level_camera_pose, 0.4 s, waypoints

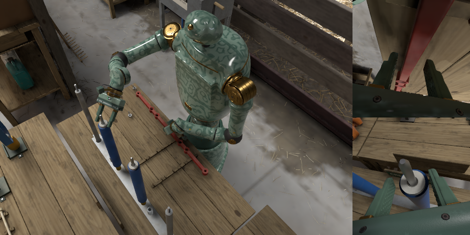R -312 982 693, -36 62 -70, -89 0 46, 54. L -42 1407 946, -33 81 47, -82 0 -58, 42. Base. Camera 1443, 0 81 59, 100 -1 0
R422746423464562430411500546054 L490852487467581547418500442042 B500500500

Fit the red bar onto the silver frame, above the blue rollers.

L490854487466581547418500442042
